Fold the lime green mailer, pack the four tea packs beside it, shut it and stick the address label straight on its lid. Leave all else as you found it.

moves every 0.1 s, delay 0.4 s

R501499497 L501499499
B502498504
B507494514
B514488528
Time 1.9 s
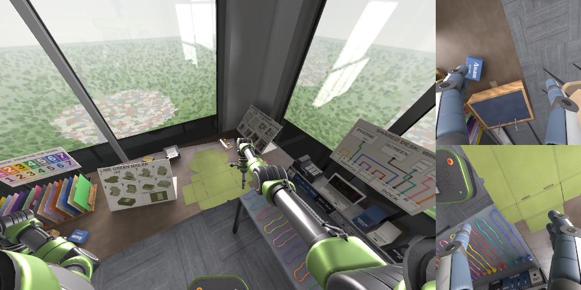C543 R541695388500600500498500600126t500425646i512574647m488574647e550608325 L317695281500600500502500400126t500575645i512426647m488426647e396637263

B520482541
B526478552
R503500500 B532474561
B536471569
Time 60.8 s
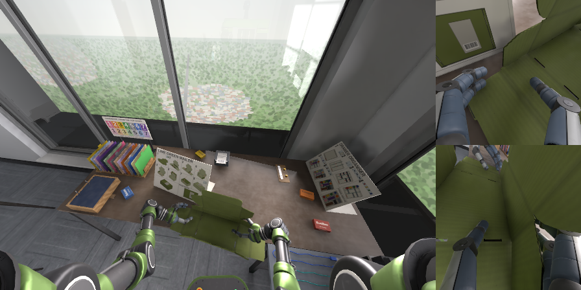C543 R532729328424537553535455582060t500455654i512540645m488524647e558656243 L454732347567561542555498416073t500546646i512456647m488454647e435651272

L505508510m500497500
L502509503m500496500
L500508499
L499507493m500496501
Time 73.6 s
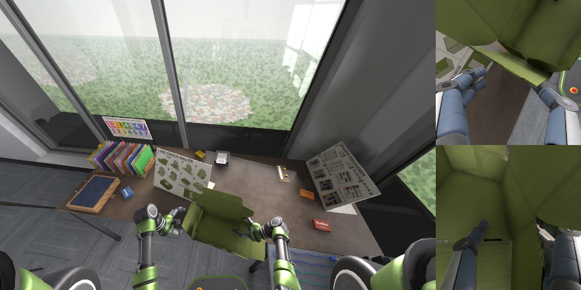C543 R533729329424539551536459584061t500454654i512540645m488524647e558656245 L456709326545574550515549414070t500543646i512455647m488456647e451656229

L509506471501510511500t500501500i500501500
L516508478501508509500
L523509486501506507500i500502500
L526509499501506506500
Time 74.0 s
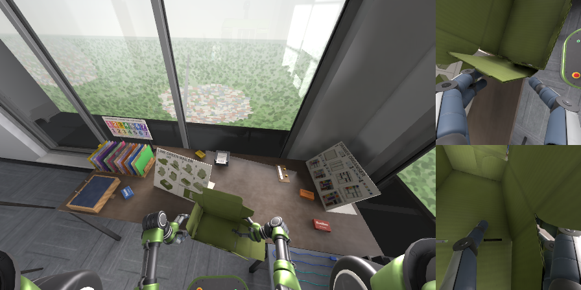C543 R533729329424539552536459584061t500454654i512540645m488524647e558657245 L460710316540578548496553416073t500545645i512455647m488456647e451653218

L525508509501506506500
L524507518502507505500
L524506520502508505500
L524508515500508506500
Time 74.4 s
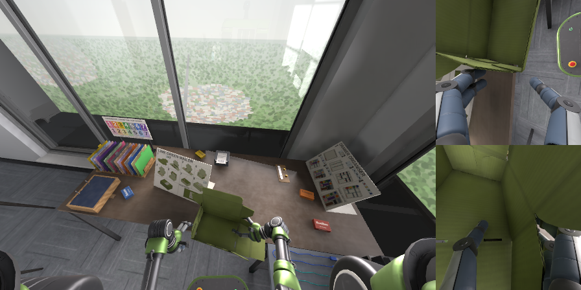C543 R533729329424539552536459584061t500454654i512540645m488524647e558656245 L465713309536582546483554417074t500546646i512454646m488456647e446652213

L525510507497507507500
L525513502495507507500
L522514499494508508500
L515517501493511510500t500499500
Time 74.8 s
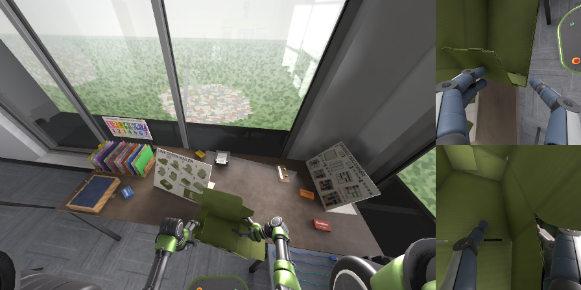C543 R533729329424539551536459584061t500454654i512540645m488524647e558656245 L473715314534583544473554420073t500546646i512456646m488456647e443654219

L507520502493514511500i500501501
L500522503493516512500
L494523504494516512500
L489523504495516511500i500500499
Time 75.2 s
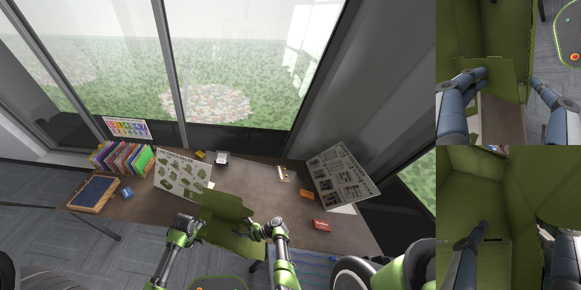C543 R533729329424539552536459584061t500454654i512540645m488524647e558657245 L480719314530588537461546420073t500546646i512456646m488455647e442655227

L485522503497514510500m500503500
L488516502498510507500
Li500499500m500504500
Lm500505501
